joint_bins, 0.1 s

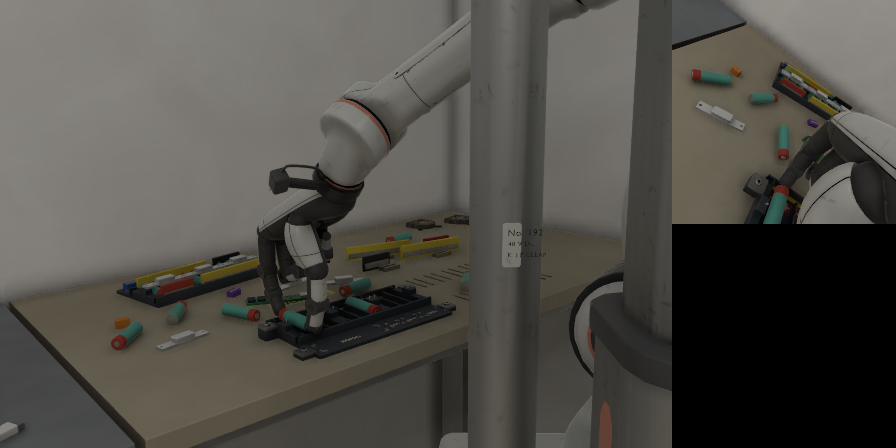R joints -55 -14 135 -26 28 22, 334 373 839, 0 0 -100, 75 66 0, 43, tips 21 21 177, 21 106 177, 9 64 89, -14 60 80, -31 60 72. Torso joints 334. Base. Camera -549 246 1149, 98 7 -21, 7 -100 -3

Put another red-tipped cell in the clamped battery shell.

128 126 124 130 134 122 92 128 125 128 128 132 128 128 127 130 128 128 130 128 127 130 128 128 128 128
